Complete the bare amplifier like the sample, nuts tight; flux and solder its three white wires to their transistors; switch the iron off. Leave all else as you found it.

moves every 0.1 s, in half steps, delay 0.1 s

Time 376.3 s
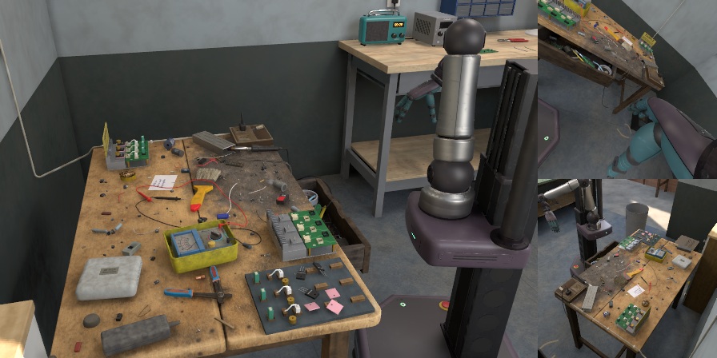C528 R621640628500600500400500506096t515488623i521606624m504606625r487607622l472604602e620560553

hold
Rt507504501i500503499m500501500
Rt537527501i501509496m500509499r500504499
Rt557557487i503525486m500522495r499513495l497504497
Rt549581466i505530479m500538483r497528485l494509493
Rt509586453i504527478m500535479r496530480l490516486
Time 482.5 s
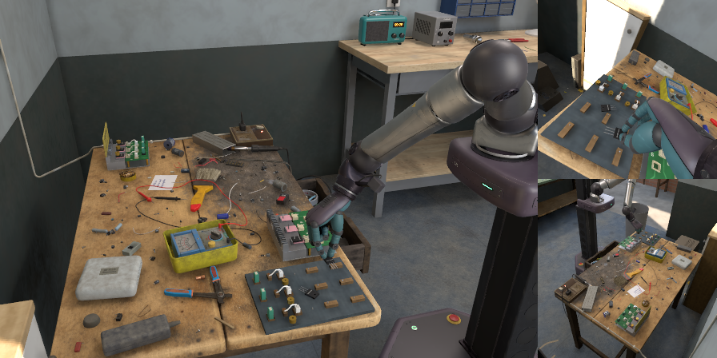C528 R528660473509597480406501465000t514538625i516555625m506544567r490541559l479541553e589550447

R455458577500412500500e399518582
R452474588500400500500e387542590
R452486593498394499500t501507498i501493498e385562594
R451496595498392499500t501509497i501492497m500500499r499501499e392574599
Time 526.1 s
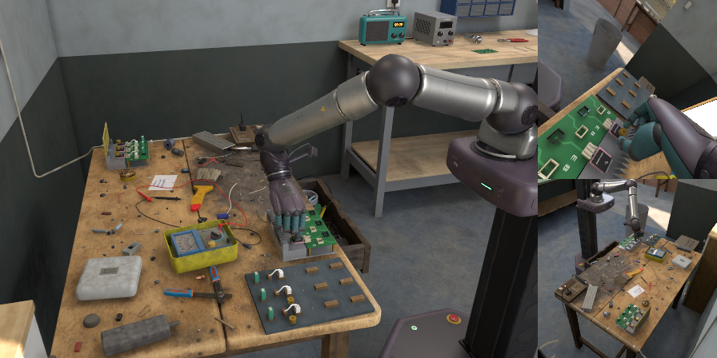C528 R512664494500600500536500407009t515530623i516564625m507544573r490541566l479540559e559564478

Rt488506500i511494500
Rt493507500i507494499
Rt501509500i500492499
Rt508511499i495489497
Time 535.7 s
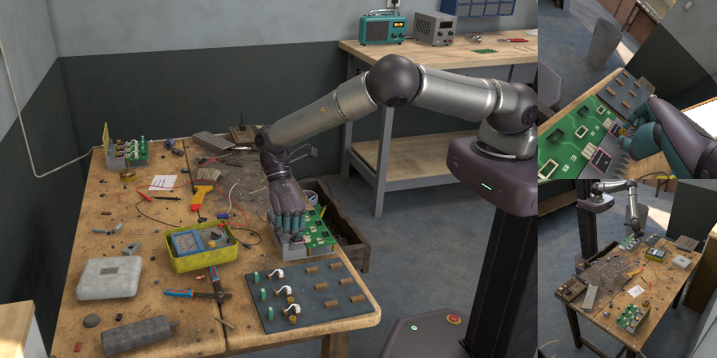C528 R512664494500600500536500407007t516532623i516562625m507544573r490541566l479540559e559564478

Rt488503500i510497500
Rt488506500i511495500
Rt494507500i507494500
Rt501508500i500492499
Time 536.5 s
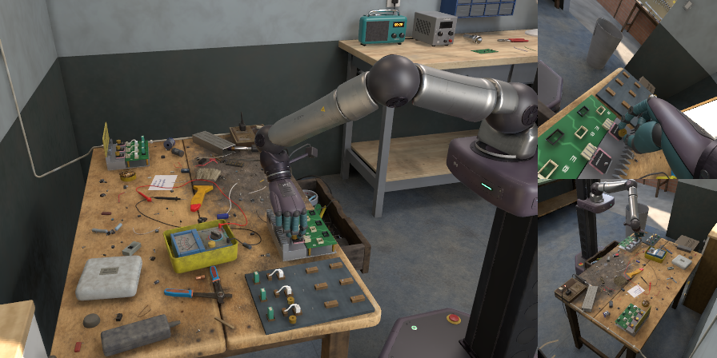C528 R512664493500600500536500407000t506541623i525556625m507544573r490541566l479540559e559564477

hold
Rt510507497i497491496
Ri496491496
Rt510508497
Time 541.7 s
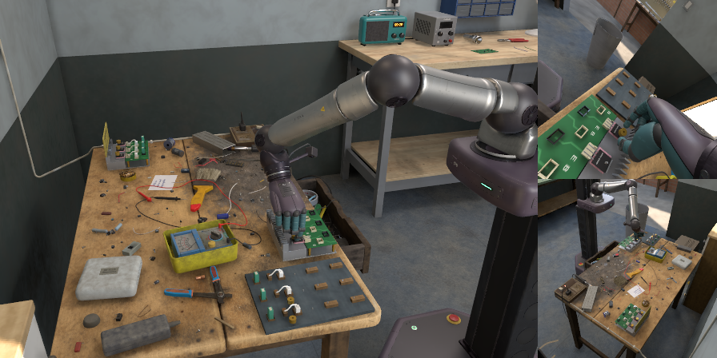C528 R512664494500600500536500407010t513530623i519564625m507544573r490541566l479540559e559564478

R502500501t491507500i507493500
Rt499508500i501492499
Rt507511499i496489498
Rt510512498i494488496
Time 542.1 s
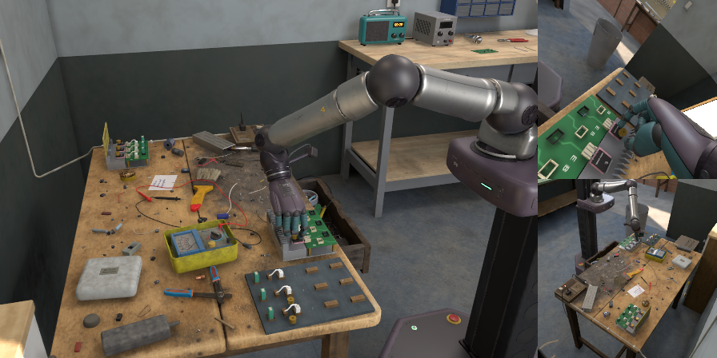C528 R512664493500600500536500407000t504538623i527556625m507544573r490541566l479540559e559565478

Rt509506499i495492497
Rt509505499
Rt510505498
Ri496491496
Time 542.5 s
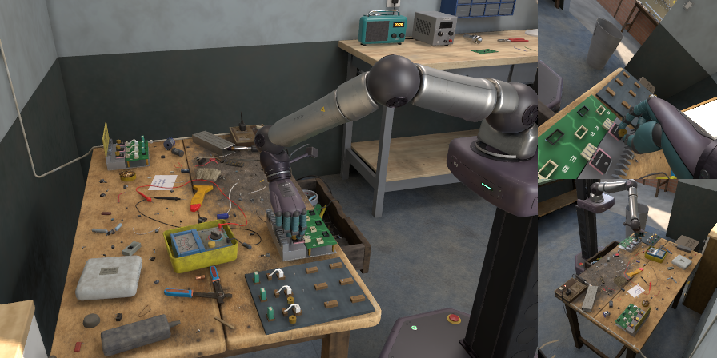C528 R512664493500600500536500407000t507540623i524556625m507544573r490541566l479540559e559564477

Rt510507497
Rt510508497i496490496
Ri497490496
Rt509510496
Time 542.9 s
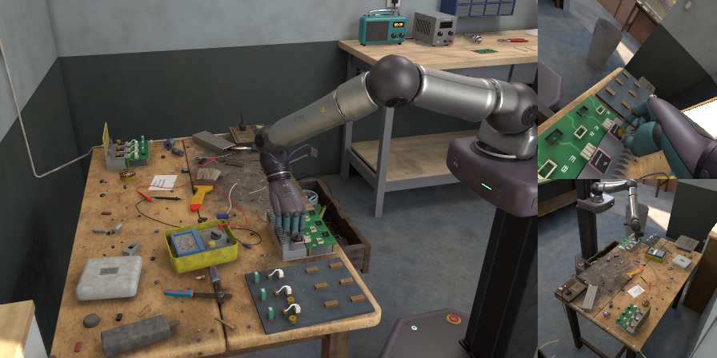C528 R511664493500600500536500407000t510537623i520558625m507544573r490541566l479540559e559565477

hold
Rt504497500i498503500
Rt504494500i498506500
Rt503494501
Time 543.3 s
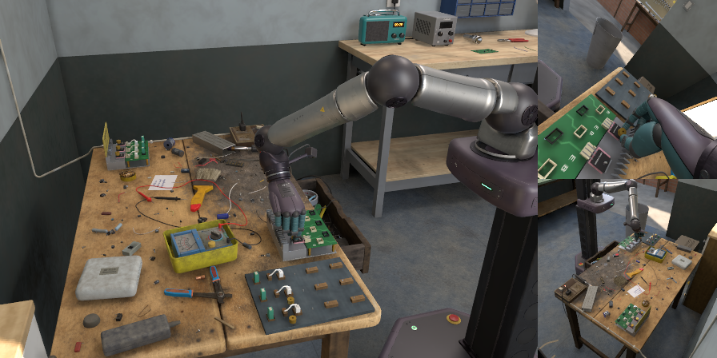C528 R511664493500600500536500407001t513536623i516559625m507544573r490541566l479540559e559565478

Rt498496500i503503500
Rt491500500i508500500
Rt487504500i511496500
Rt489506500i510494500
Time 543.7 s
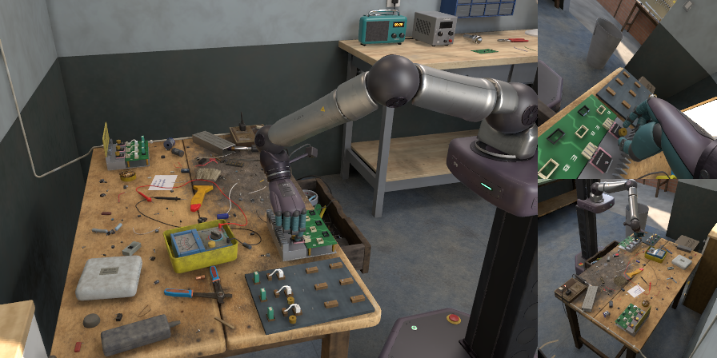C528 R511664494500600500536500407008t510530624i521563625m507544573r490541566l479540559e559564478

Rt497507500i504493499
Rt505510499i498491498
Rt509512498i494488496
Rt510507499i494491497
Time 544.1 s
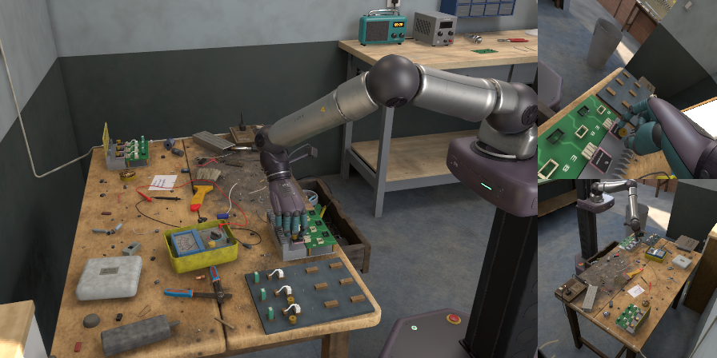C528 R512664494500600500536500407000t504538624i527556624m507544573r490541566l479540559e559565478

hold
Rt509505499i496492497
Rt509506498
Rt510507497i497491496
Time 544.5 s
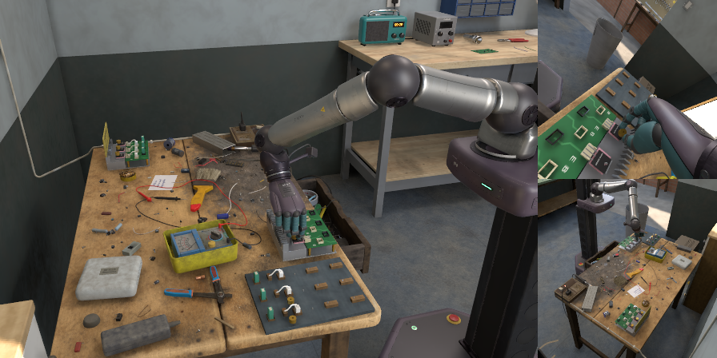C528 R512664493500600500536500407000t508539624i523557625m507544573r490541566l479540559e559564477

Rt510508497i497490496
Rt509509496i496490495
Rt509510496i497489496
hold
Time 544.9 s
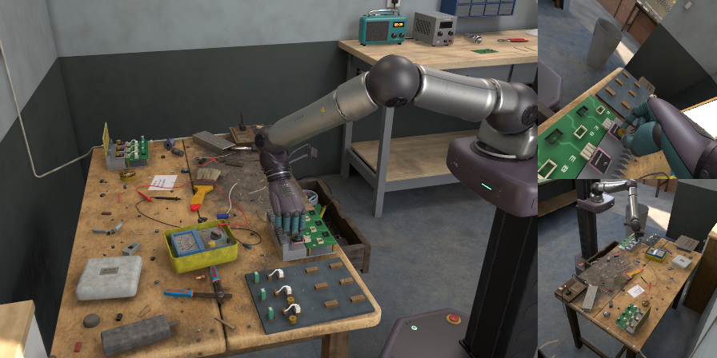C528 R511664493500600500536500407000t511537623i519558625m507544573r490541566l479540559e559565477

Rt504498500i499502500
Rt503495500i499504500
Rt503494500i499506500
Rt500496500i501504500
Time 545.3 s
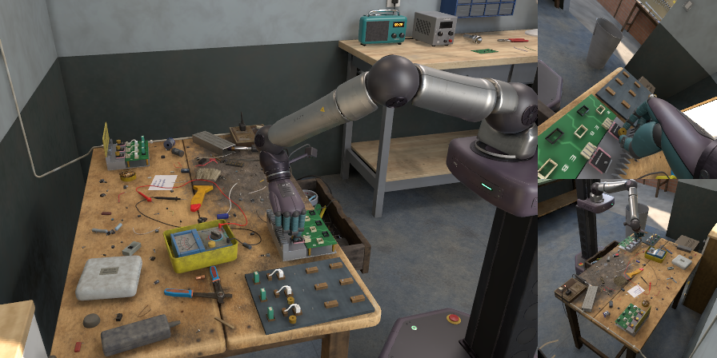C528 R511664494500600500536500407005t515533623i515561625m507544573r490541566l479540559e559564478

Rt494498500i506501500
Rt488502500i510497500
Rt488506500i511495500
Rt493507500i506494500
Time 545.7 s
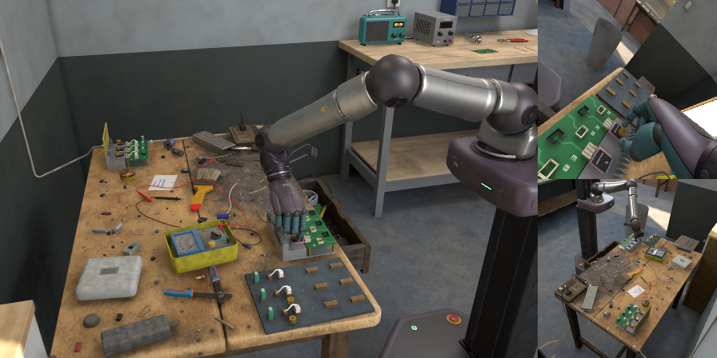C528 R511664494500600500536500407007t507531624i524562625m507544573r490541566l479540559e559565478

Rt501509500i500492499
Rt507511499i495489497
Rt510511498i495488496
Rt510505499i496492497
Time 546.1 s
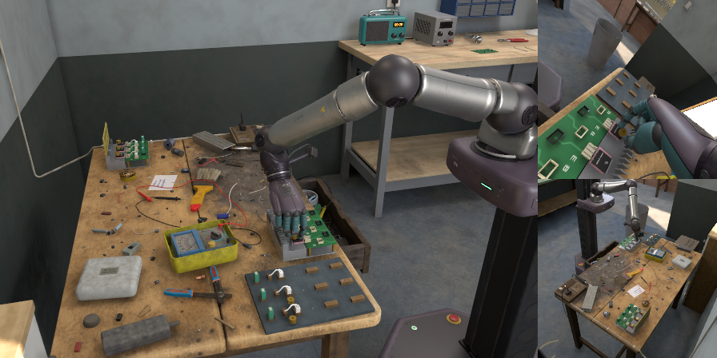C528 R512664493500600500536500407000t506540624i526556625m507544573r490541566l479540559e559565477

Rt509505499i496492497
Rt509505498
Rt509507497i496491496
Rt510508497i496491496
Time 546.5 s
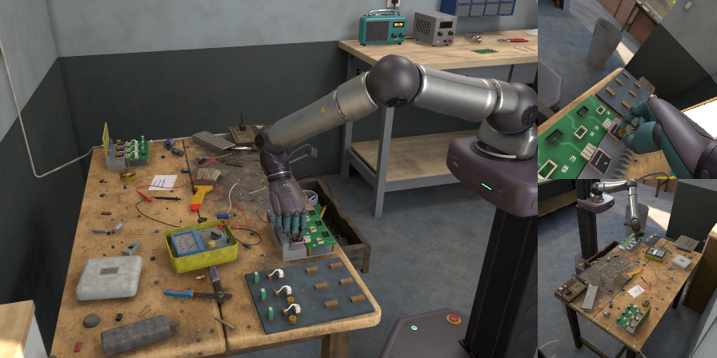C528 R511664493500600500536500407000t508539624i523557625m507544573r490541566l479540559e559565477

Rt510508497i496490496
Ri497490496
Rt509510496
hold
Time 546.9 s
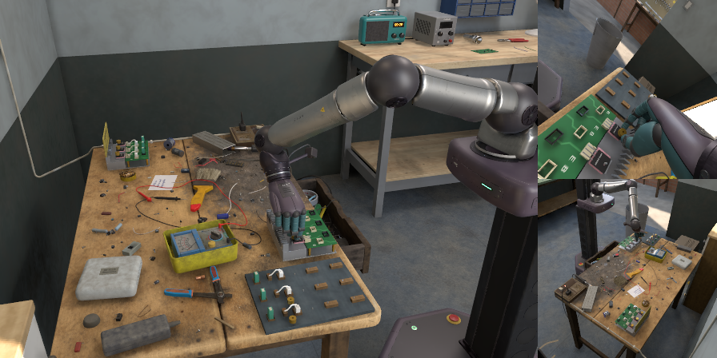C528 R511664493500600500536500407000t511537623i518558625m507544573r490541566l479540559e559565477

Rt504496500i498503500
Rt504493500i498506500
Rt503494500
Rt497497500i504503500
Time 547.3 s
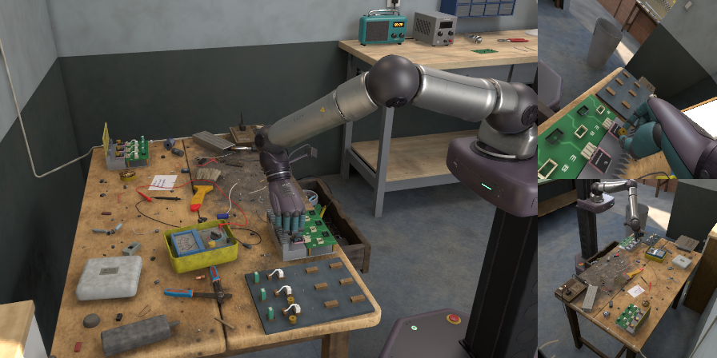C528 R511664493500600500536500407005t515533623i515561625m507544573r490541566l479540559e559565478

Rt490501500i509499500
Rt487505500i511496500
Rt490507500i508494500
Rt498508500i503493499
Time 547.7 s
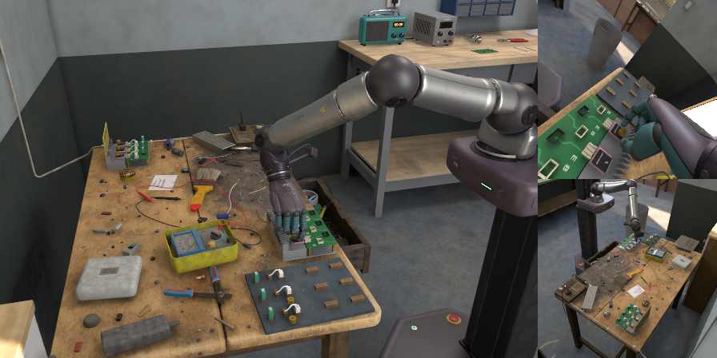C528 R511664494500600500536500407005t504533624i526561625m507544573r490541566l479540559e559565478

Rt506510499i497490498
Rt510511498i495488496
Rt510506499i495491497
hold
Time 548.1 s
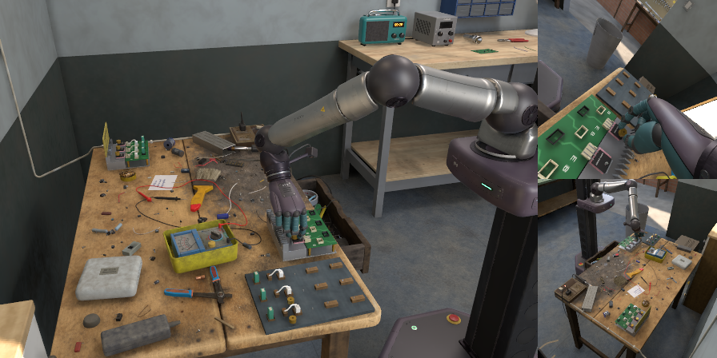C528 R512664493500600500536500407000t506540623i526555625m507544573r490541566l479540559e559565478

Rt509505499i496492497
Rt509506498i496491496
Rt510507497i496491496
Ri496490496
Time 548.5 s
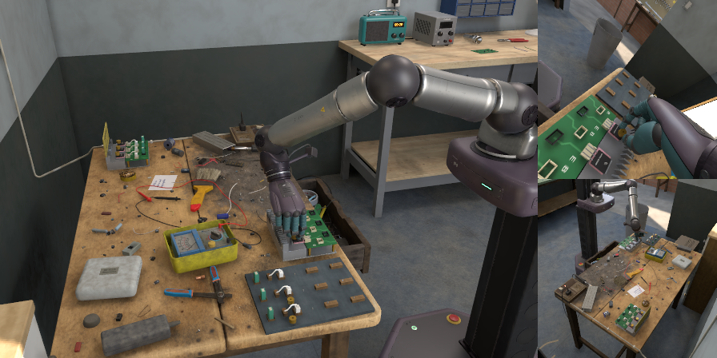C528 R511664493500600500536500407000t508539624i523557625m507544573r490541566l479540559e559564477

Rt510509496i496490495
Ri497489496
Rt509511496i499489496
Rt504497500i499502500
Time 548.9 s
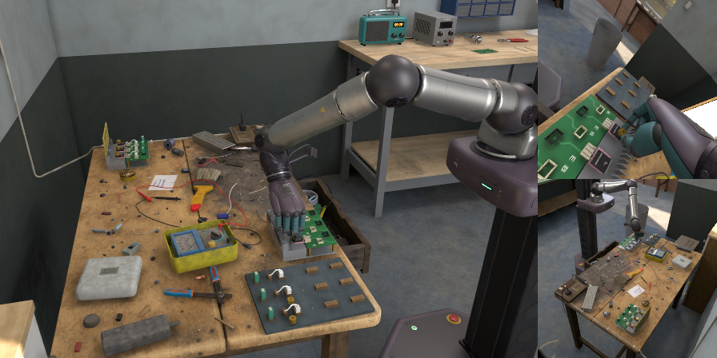C528 R511664493500600500536500407000t512536623i516558625m507544573r490541566l479540559e559565478

Rt504494500i500505500
Rt503494500i499506500
Rt499496500i502504500
Rt492499500i507501500
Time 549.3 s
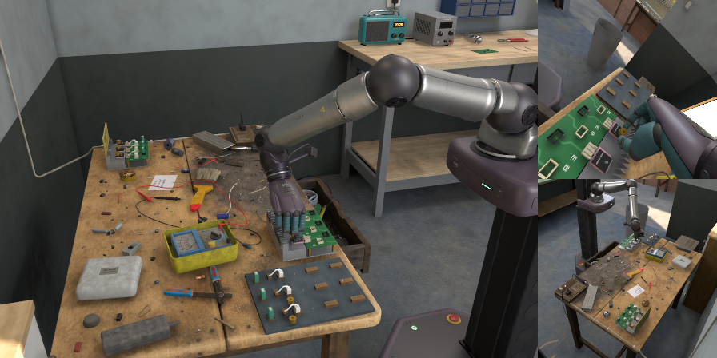C528 R512664494500600500536500407007t516531623i516563625m507544573r490541566l479540559e559564478

Rt488503500i511496500
Rt488506500i510494500
Rt495507500i505493499
Rt503510499i499491498
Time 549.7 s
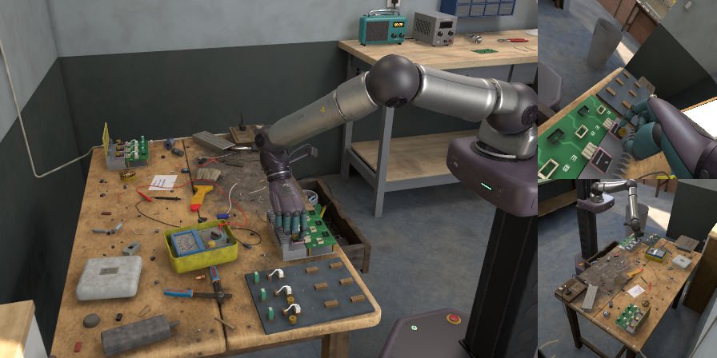C528 R512664494500600500536500407005t504532623i526561625m507544573r490541566l479540559e559565478

Rt509512499i495489497
Rt509511498i494489496
Rt509505499i495492497
hold
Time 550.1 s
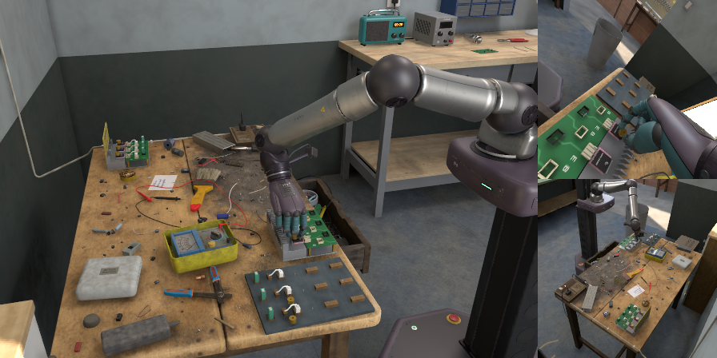C528 R512664493500600500536500407000t506541623i525556625m507544573r490541566l479540559e559565478

Rt509506498i496492497
Rt510507497
Ri496491496
Rt510508497
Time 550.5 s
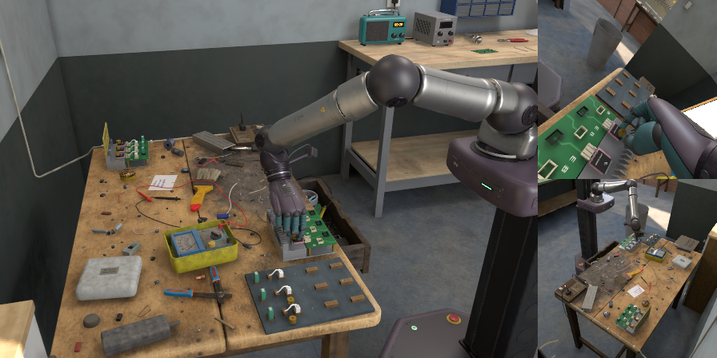C528 R511664493500600500536500407000t509538623i521557625m507544573r490541566l479540559e559565477

Rt510509497i497489496
Rt509510496
hold
Rt504496500i499504500
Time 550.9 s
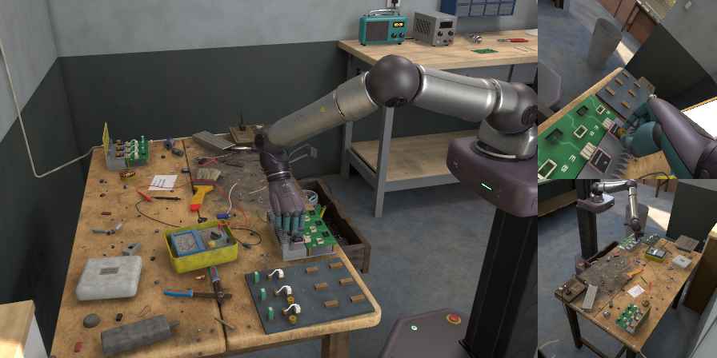C528 R511664493500600500536500407000t513536623i516558625m507544573r490541566l479540559e559565477

Rt503493500i499506500
Rt501494501i500506500
Rt495497500i505502500
Rt490502500i510498500
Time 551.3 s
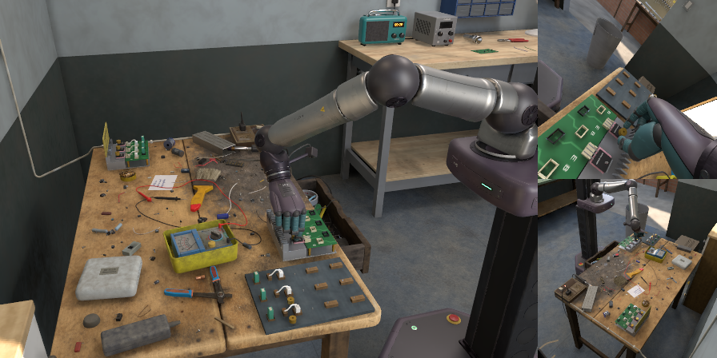C528 R512664494500600500536500407008t516531623i515563625m507544573r490541566l479540559e559564478

Rt487505500i511495500
Rt491507500i507494500
Rt499508500i501492499
Rt507511498i496489497
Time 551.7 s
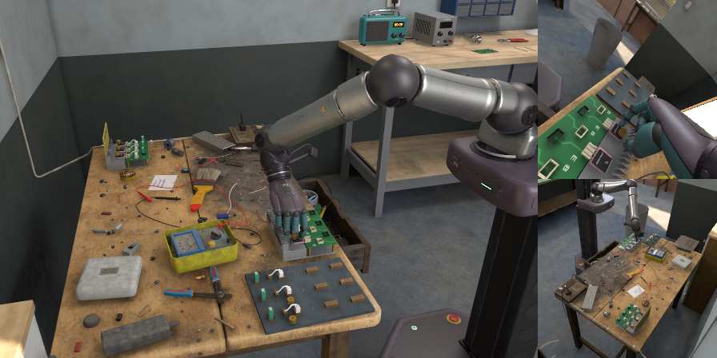C528 R511664494500600500536500407003t503534624i527560625m507544573r490541566l479540559e559565478

Rt510512498i494488496
Rt509506499i495492497
Rt509505499
Rt510505498
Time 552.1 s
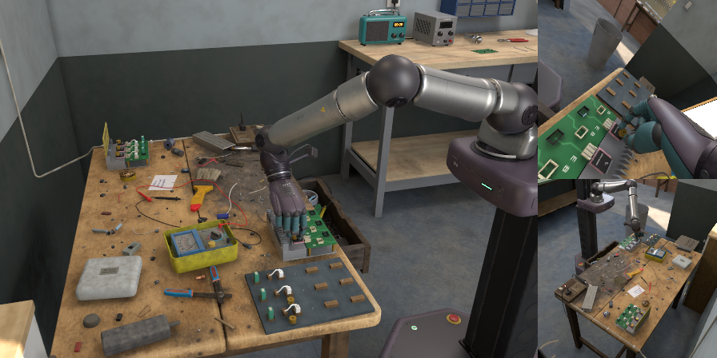C528 R512664493500600500536500407000t507540623i524556625m507544573r490541566l479540559e559565477

Ri497491496
Rt510507497i496491496
Rt510508497i496490496
Ri496490496
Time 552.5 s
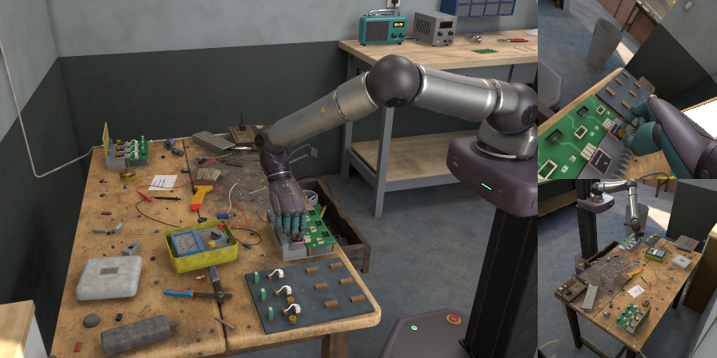C528 R511664493500600500536500407000t509538623i521558625m507544573r490541566l479540559e559565477

Rt509510496
hold
Rt505497500i499503500
Rt504494500i499506500
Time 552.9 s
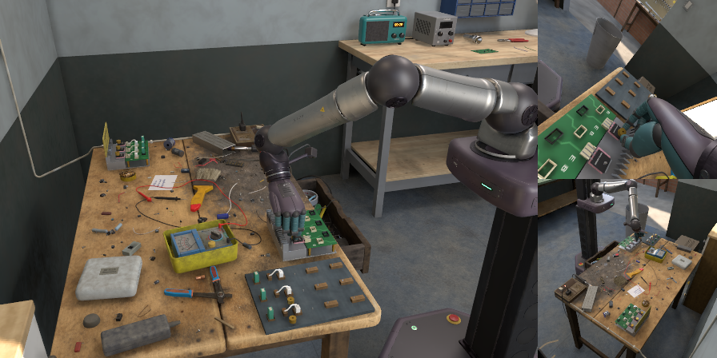C528 R511664493500600500536500407000t512536623i516558625m507544573r490541566l479540559e559565477

Rt503494500i499506500
Rt497496500i502503500
Rt491500500i508500500
Rt488504500i512496500
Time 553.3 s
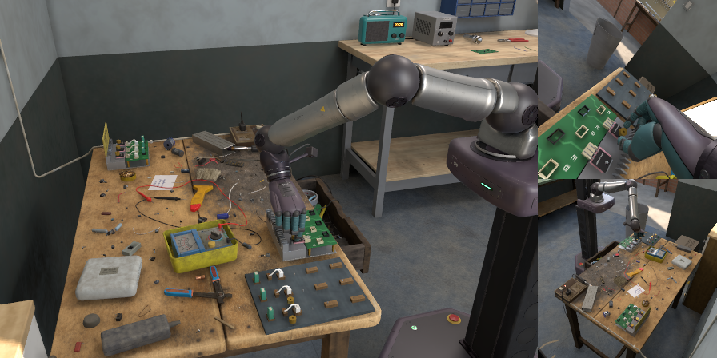C528 R512664494500600500536500407009t514530623i517564625m507544573r490541566l479540559e559564478

Rt489506500i510494500
Rt496507500i504493499
Rt504510499i497491498
Rt509512499i494488497
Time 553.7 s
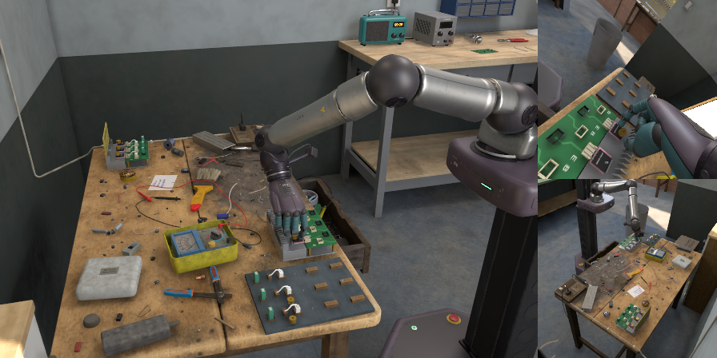C528 R512664494500600500536500407001t502535623i528558625m507544573r490541566l479540559e559565478

Rt511507499i495491497
Ri496492497
hold
Rt509506498i496491496
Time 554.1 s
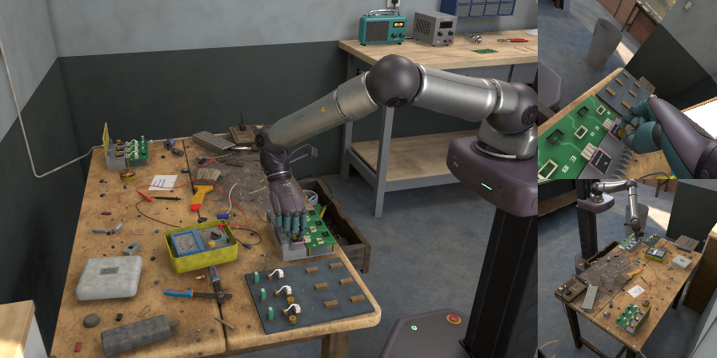C528 R511664493500600500536500407000t507539624i524556625m507544573r490541566l479540559e559564477

Rt510507497i496491496
Ri496491496
Rt510509497i496490496
Rt509510496
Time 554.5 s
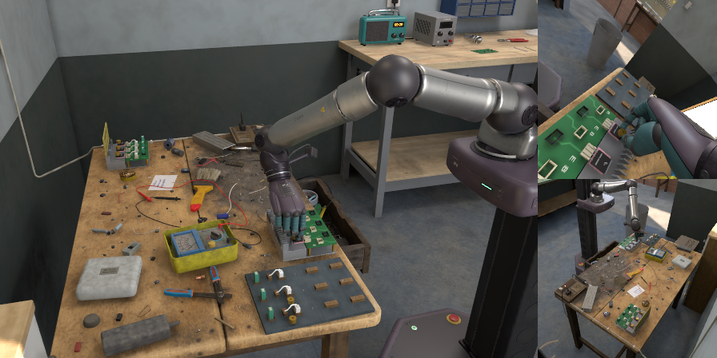C528 R511664493500600500536500407000t510538623i521558625m507544573r490541566l479540559e559565477

Rt509510496
Rt505497500i499502500
Rt504495500i499504500
Rt503494500i499506500
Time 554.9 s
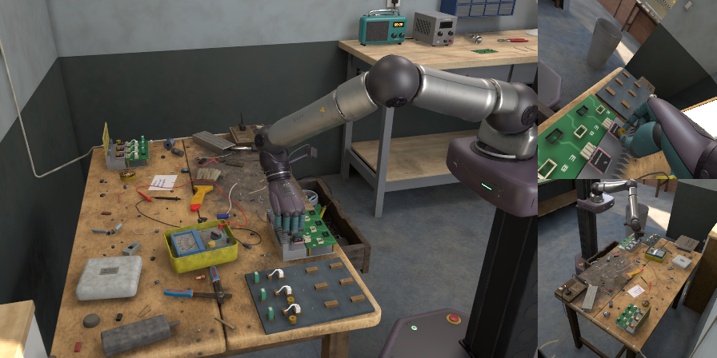C528 R511664493500600500536500407003t514534623i516560625m507544573r490541566l479540559e559565478

Rt500496500i501504500
Rt494498500i506501500
Rt488503500i510497500
Rt487506500i511494500
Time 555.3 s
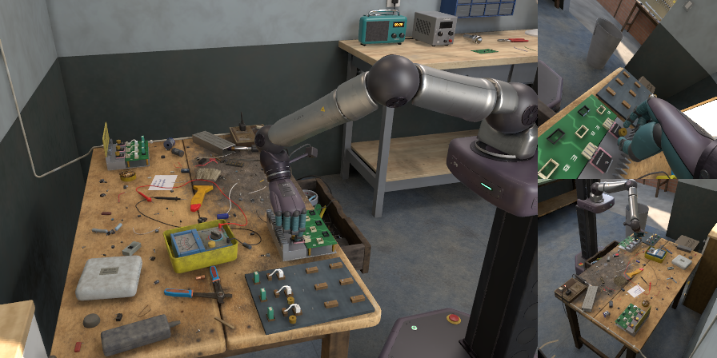C528 R512664494500600500536500407009t514530623i518564625m507544573r490541566l479540559e559564478

Rt493507500i506494500
Rt501509500i500492499
Rt508511499i495489497
Rt510511498i494488496
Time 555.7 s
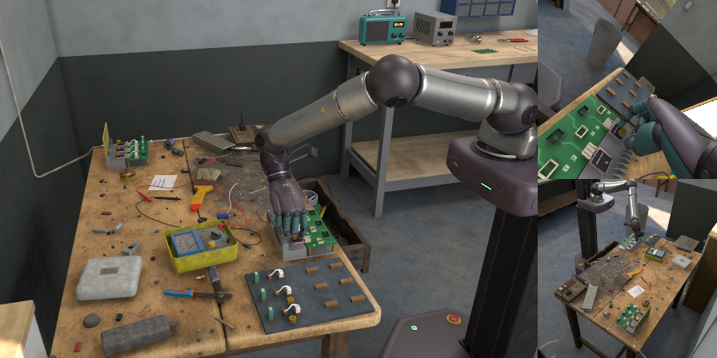C528 R512664494500600500536500407000t503537624i527557625m507544573r490541566l479540559e559565478

Rt509505499i495492497
Rt509505499
Rt510505498
Rt510507497i497491496
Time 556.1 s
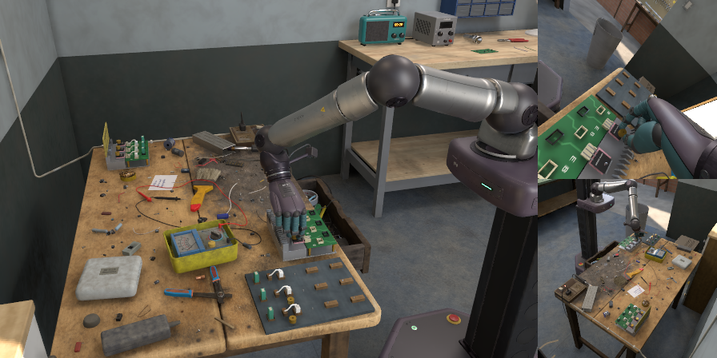C528 R512664493500600500536500407000t507539624i523556625m507544573r490541566l479540559e559565477

Ri496491496
Rt510508497
Rt510509496i497490495
Ri498489496
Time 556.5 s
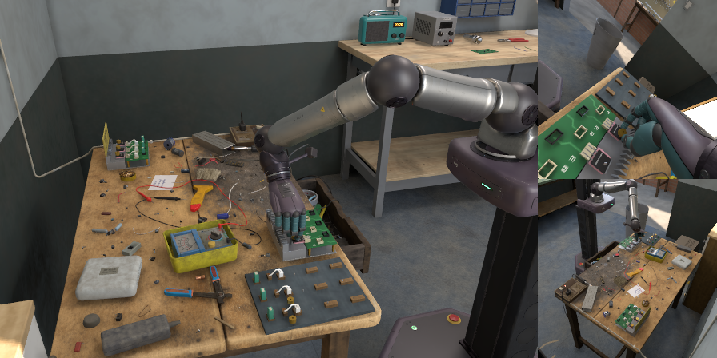C528 R511664493500600500536500407000t510537623i520558625m507544573r490541566l479540559e559565477

hold
Rt504496500i499503500
Rt503493500i499506500
hold
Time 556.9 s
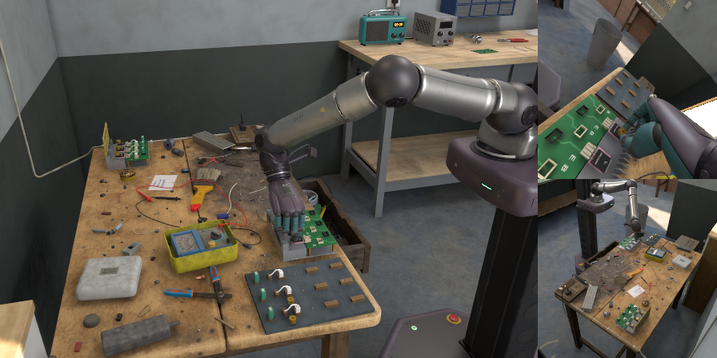C528 R511665493500600500536500407001t514535623i516559625m507544573r490541566l479540559e559565478

Rt496497500i503503500
Rt490501500i509499500
Rt488505500i512496500
Rt491507501i509494500
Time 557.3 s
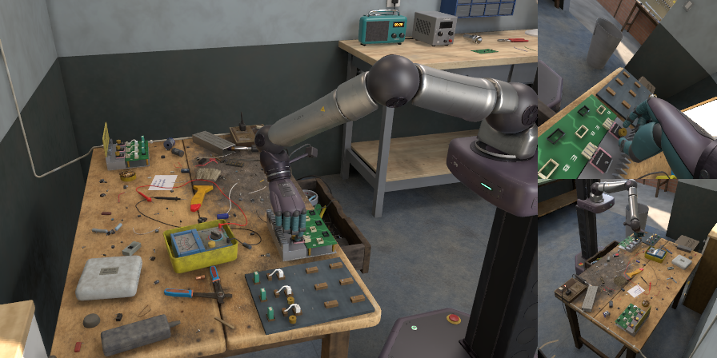C528 R511664494500600500536500407008t509531623i522563625m507544573r490541566l479540559e559564478

Rt498508500i503493499
Rt505510499i496490498
Rt510512498i494488497
Rt510506499i495491497
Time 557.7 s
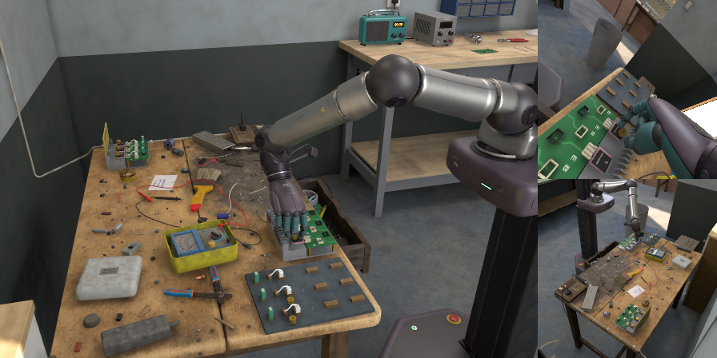C528 R512664494500600500536500407000t505539623i527556625m507544573r490541566l479540559e559565478

Ri496492497
hold
Rt509507498i496491496
Rt510507497i496491496
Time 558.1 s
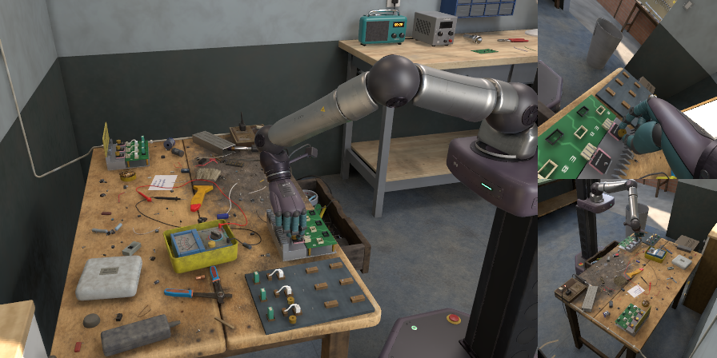C528 R512664493500600500536500407000t508539624i524557625m507544573r490541566l479540559e559564477

Rt510508496i496490495
Rt510509496i497490495
Ri498489496
Rt508510496
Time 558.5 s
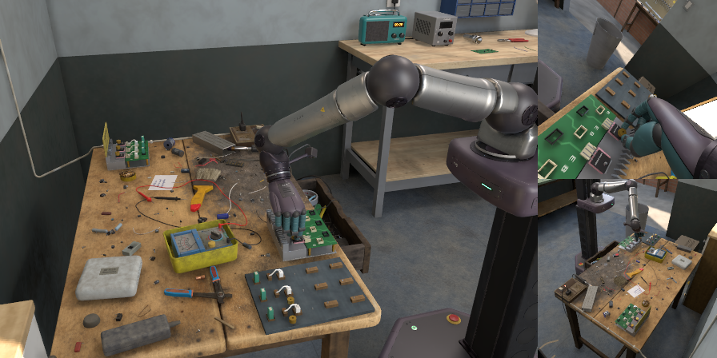C528 R511664493500600500536500407000t511537623i518558625m507544573r490541566l479540559e559565477

Rt505497500i499502500
Rt504494500i499505500
Rt503494501i499506500
Rt498496500i501504500
